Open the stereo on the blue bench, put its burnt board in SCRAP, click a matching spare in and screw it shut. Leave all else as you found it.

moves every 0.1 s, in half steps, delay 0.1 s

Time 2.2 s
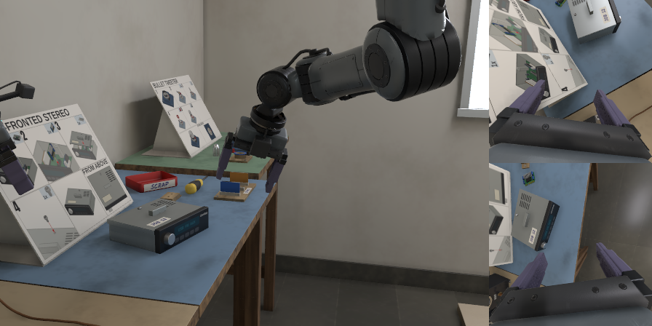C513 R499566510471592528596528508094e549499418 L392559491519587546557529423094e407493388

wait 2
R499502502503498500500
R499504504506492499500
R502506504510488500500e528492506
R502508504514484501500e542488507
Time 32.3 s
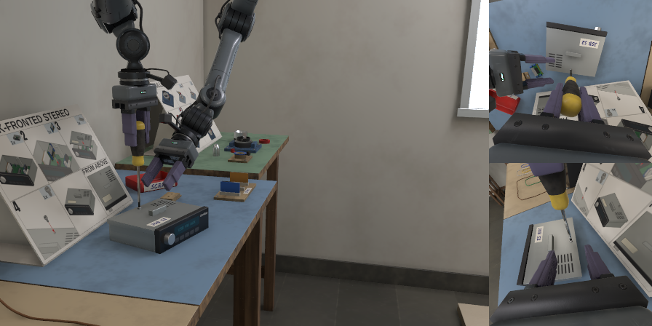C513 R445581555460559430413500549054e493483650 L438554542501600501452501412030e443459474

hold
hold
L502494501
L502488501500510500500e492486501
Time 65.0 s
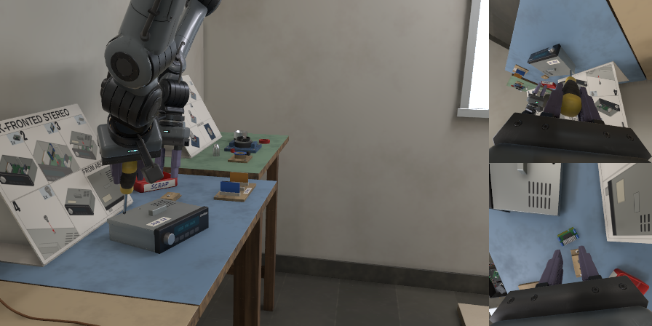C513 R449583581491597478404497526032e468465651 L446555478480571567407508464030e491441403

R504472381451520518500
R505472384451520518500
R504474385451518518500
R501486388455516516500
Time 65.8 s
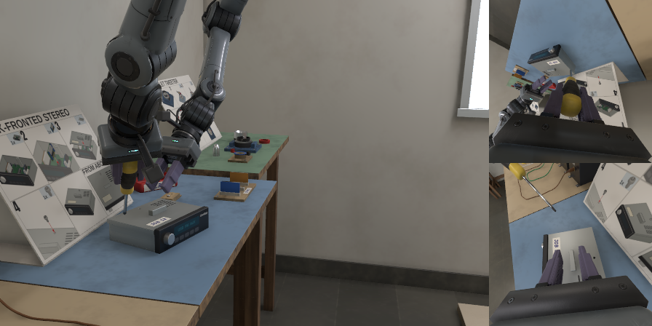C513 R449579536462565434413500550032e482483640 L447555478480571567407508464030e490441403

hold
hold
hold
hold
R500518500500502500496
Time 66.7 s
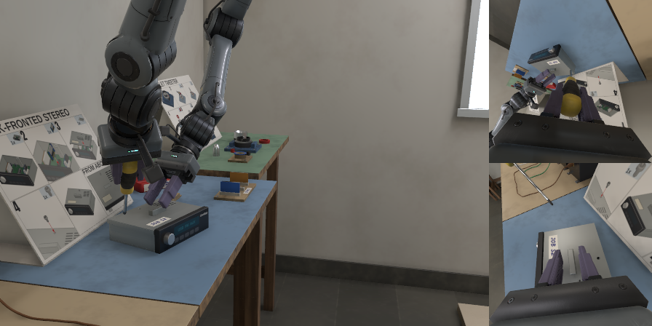C513 R448587534461564434414500551028e484488633 L447555478480571567407508464030e491441403

hold
hold
R501500498500500500472
hold
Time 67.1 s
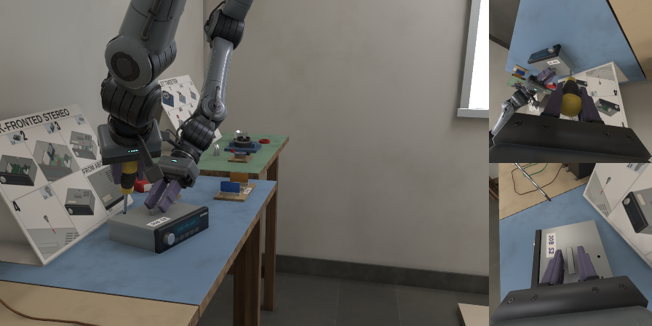C513 R448589534461564434414500551028e485489631 L446555478480571567407508464030e490441403

hold
hold
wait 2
R502472501
R508448506
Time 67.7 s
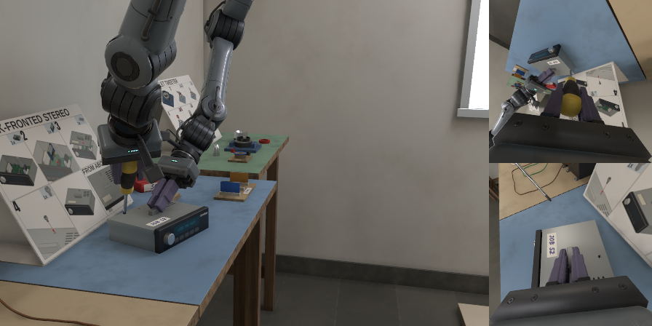C513 R448589534461564434414500551011e485489631 L446555478480571567407508464030e490441403

R534458531
R563480552
R583492562
R582496564
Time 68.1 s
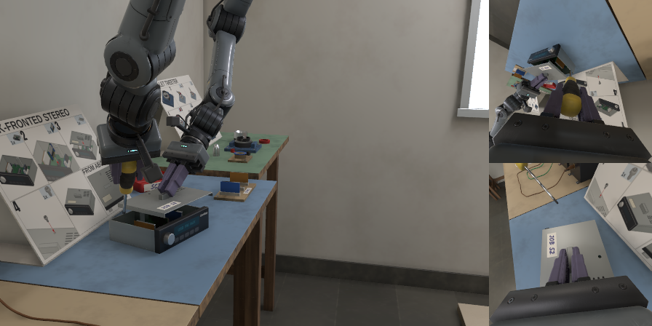C513 R456581541461564434414500551011e487485642 L446555478480571567407508464030e490441403

R582500564
R581500566
R582500564500498500500
R577508560
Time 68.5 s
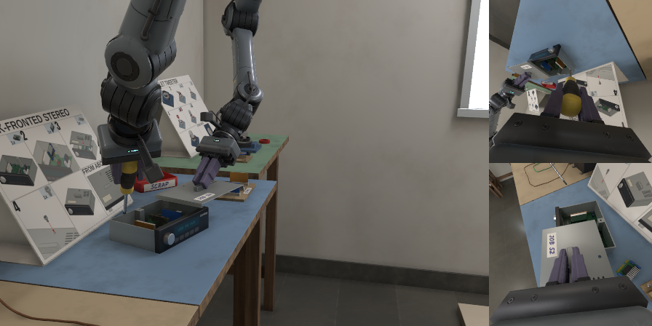C513 R475580555461564434414500551011e497482654 L447555478480571567407508464030e490441403

R560538547
R539568532
R518570513
R506558502
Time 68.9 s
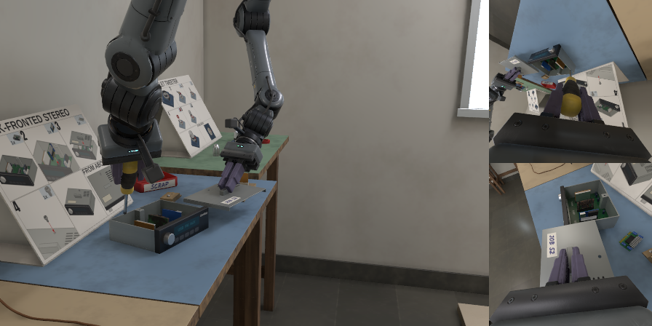C513 R488588566461564434413500550011e505483655 L447555478480571567407508464030e490441403

R498542499
R497526500
R499512502
R502504501
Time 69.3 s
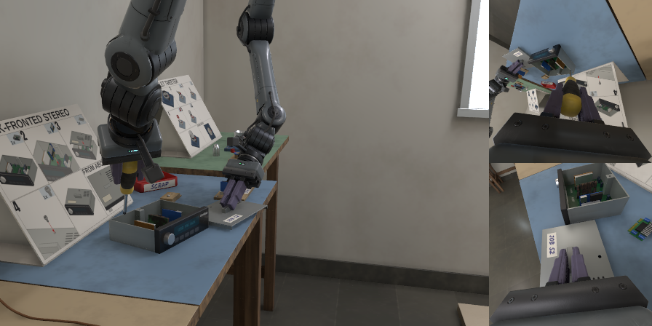C513 R488598566461564434413500550011e507488649 L447555478480571567407508464030e490441403

hold
hold
R500500500
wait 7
R500500500500500500517
hold
hold
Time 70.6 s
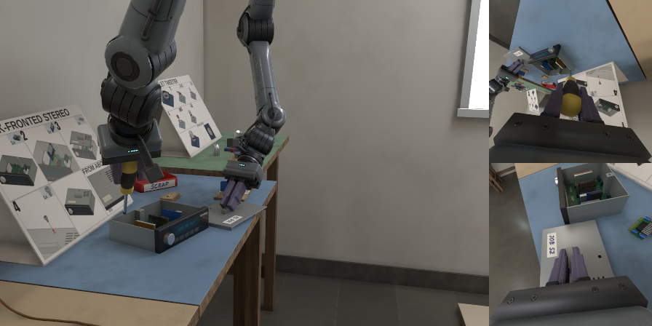C513 R488599567461564434413500550011e507488648 L446555478480571567407508464030e491441403

hold
hold
hold
R500494500
R500472500
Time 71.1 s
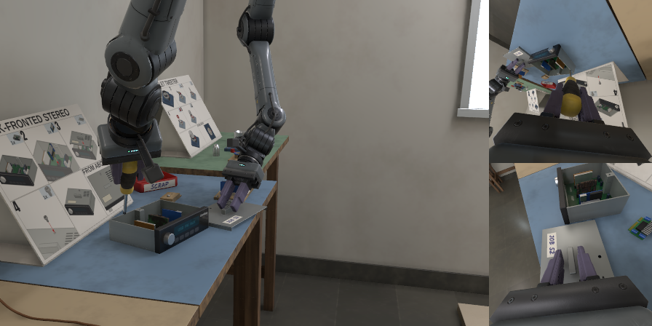C513 R488599567461564434413500550028e507488648 L446555478480571567407508464030e491441403

R499448502
R492426497501500498500
R479418484503500500537
R456438465504500498500
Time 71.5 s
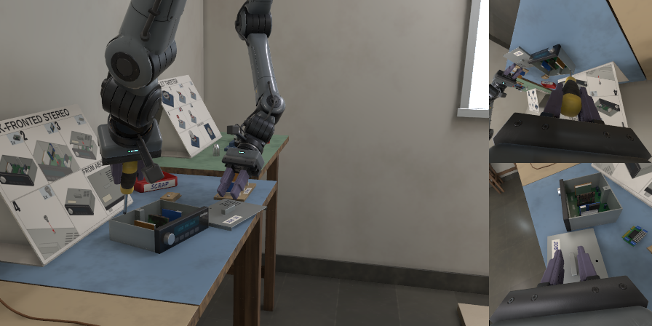C513 R488588566462565434414500550028e505482656 L447555478480571567407508464030e491441403

R437466448505500496500
R424484438505500496500
R423496440506500495500
R423502440506500495500
